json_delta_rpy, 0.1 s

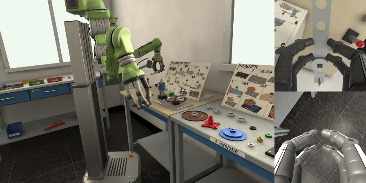R 316 -696 240, 29 -22 -93, -36 -93 10, 4, tips 18 -10 147, 18 10 147, -18 10 147, -18 -10 147. L 455 382 180, 0 1 -100, -82 58 0, 24, tips 18 20 146, 18 -20 146, -18 -20 145, -18 20 145. Base. Camera 330 -1322 455, -5 96 -26, 100 3 -8

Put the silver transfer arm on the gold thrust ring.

{"left": {"position": {"x": -2.0, "y": -1.8, "z": 0.6}, "rotation": {"roll": 0.1, "pitch": -0.1, "yaw": 0.5}, "grip": 0.07}}
